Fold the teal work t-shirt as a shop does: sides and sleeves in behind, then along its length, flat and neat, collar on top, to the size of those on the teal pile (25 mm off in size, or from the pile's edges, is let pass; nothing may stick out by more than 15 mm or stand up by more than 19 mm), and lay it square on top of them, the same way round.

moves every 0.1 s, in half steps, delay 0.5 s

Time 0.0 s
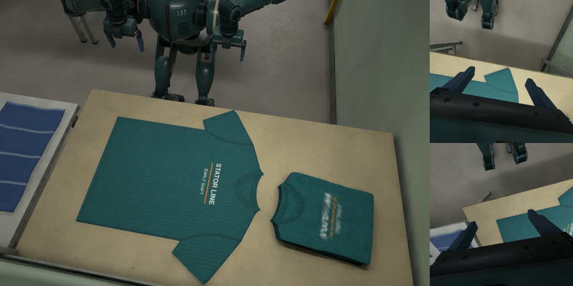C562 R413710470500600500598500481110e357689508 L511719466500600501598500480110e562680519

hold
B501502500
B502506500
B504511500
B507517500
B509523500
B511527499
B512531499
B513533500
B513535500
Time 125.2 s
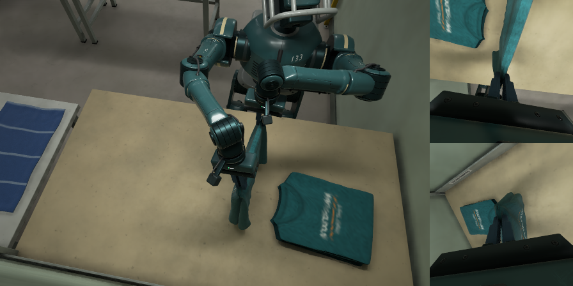C562 R520693318524594475409531527006e484668398 L536694371504600499404504528007e607655380

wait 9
L500500500
hold
hold
hold
B500502500
B499508500
B497516500
B496523500
B495528500
B495530500
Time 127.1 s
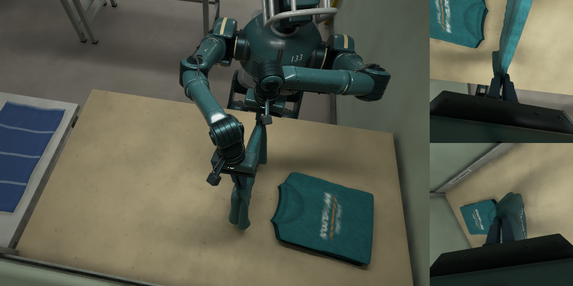C562 R520693318524594475409531527006e483668399 L536694371504600499404504528007e607656380

B496530501
B496527501
B497520500
B498512500
hold
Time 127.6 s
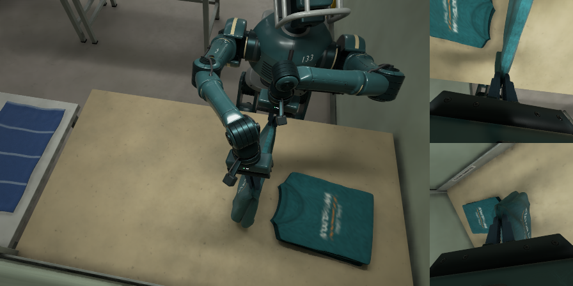C562 R532693318524594475409531527006e493668398 L547694370504600499404504528007e616656380

hold
hold
hold
hold
hold
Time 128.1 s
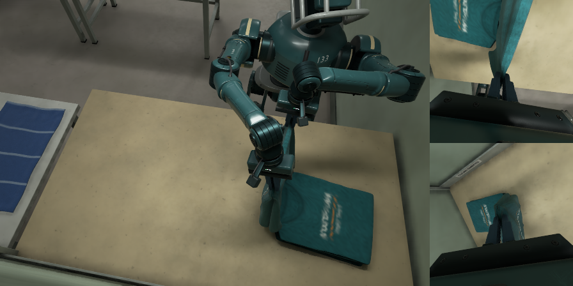C562 R543693317524594475409531527006e506668397 L559694370503600499404504528007e629656379

hold
hold
hold
hold
L500500500
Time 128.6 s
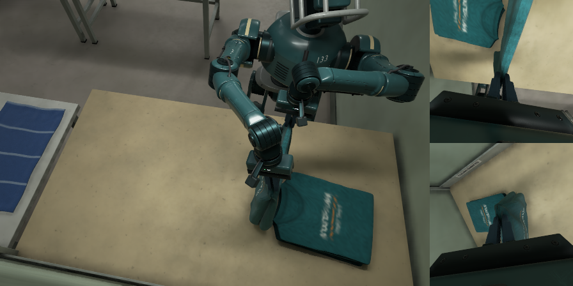C562 R543693317524594475409531527006e506668397 L559694370504600499404504528007e629656379

hold
hold
hold
hold
hold
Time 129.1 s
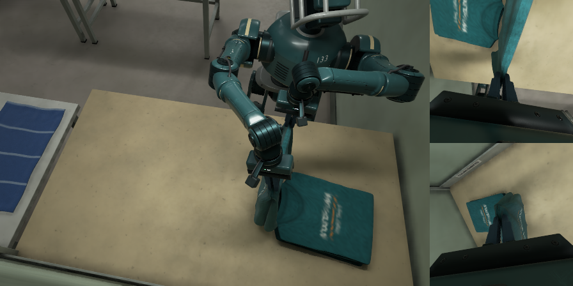C562 R543693317524594475409531527006e506668397 L559694370504600499404504528007e629656379

hold
hold
hold
hold
hold
